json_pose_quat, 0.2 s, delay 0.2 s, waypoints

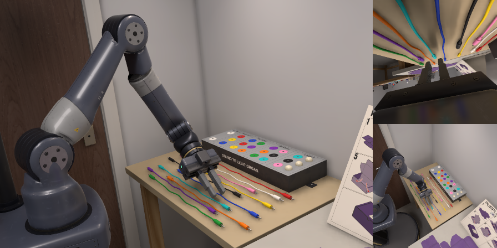R 476 -58 39, 12 -78 -62, 99 15 0, 19. Base. Camera 61 -956 554, 34 89 -30, 91 -39 -11
{"arm": {"position": [0.476, -0.058, 0.039], "rotation": [0.333, 0.588, 0.681, -0.284], "gripper": 0.019}, "base": [0.000, 0.000, 0.000]}

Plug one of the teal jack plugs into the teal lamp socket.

{"arm": {"position": [0.478, -0.088, 0.021], "gripper": 0.016}, "base": [-0.001, 0.000, 0.000]}
